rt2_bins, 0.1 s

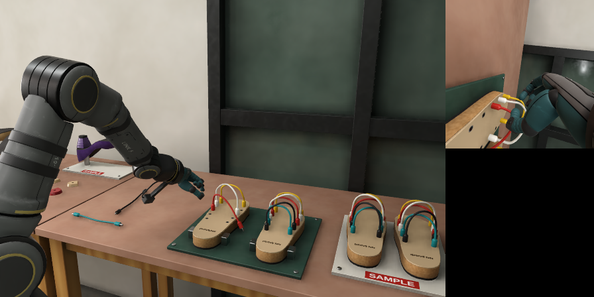R 587 -67 88, 36 -64 -67, 90 42 9, 10, tips 14 23 91, 14 56 92, 5 36 60. Base. Camera -234 -469 454, 89 38 -26, 39 -92 -1

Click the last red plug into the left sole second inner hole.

0 128 128 129 128 130 127 222 128 128 128 128 128 128 128 128 128 128 128 128
